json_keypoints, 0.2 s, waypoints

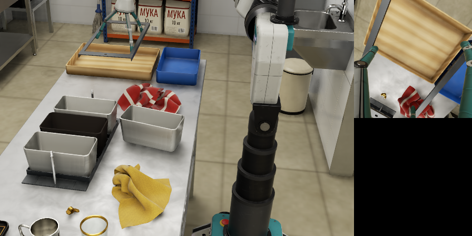R 611 -483 150, 10 1 -100, -100 0 -10, 175, tips 0 -112 194, 116 67 179, -115 67 180. Base. Camera 173 1416 926, 8 -85 -51, -99 -11 3
{"arm": {"points": [598.6, -483.4, 269.0, 707.5, -483.2, 159.2, 513.5, -482.2, 139.9], "thumb": [0.0, -111.7, 193.6], "index": [116.5, 67.4, 179.4], "middle": [-115.5, 67.1, 179.9]}, "base": [0.0, 0.0, 0.000]}

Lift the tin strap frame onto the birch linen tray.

{"arm": {"points": [594.9, -548.9, 240.9, 705.4, -549.5, 132.8, 511.7, -548.5, 110.6], "thumb": [0.0, -143.1, 172.8], "index": [124.8, 84.9, 165.4], "middle": [-124.3, 84.6, 165.5]}, "base": [0.0, 0.1, 0.000]}
